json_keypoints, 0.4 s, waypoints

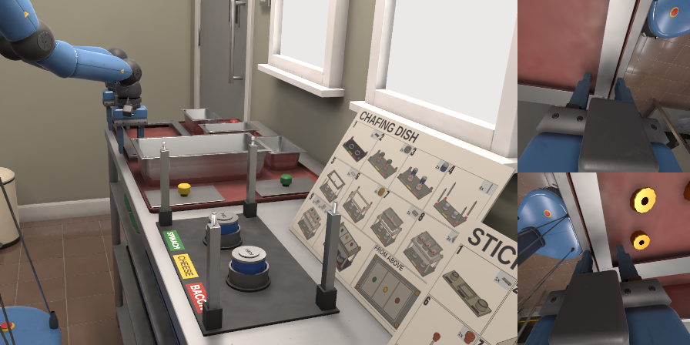R 478 92 27, 0 0 -100, 100 0 0, 46. L 475 362 27, 0 0 -100, -100 0 0, 46. Base. Camera 277 -1476 490, 34 88 -32, 94 -35 4
{"right": {"points": [477.5, 91.8, 146.5, 444.5, 91.9, 26.5, 510.9, 92.1, 26.6]}, "left": {"points": [474.9, 362.4, 147.0, 441.9, 361.9, 26.9, 508.0, 362.3, 27.0]}, "base": [0.0, 0.0, 0.000]}

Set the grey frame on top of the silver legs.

{"right": {"points": [477.6, 91.6, 146.7, 460.0, 91.6, 26.7, 495.4, 91.9, 26.7]}, "left": {"points": [474.9, 362.2, 147.0, 457.4, 361.8, 27.0, 492.5, 361.9, 27.0]}}
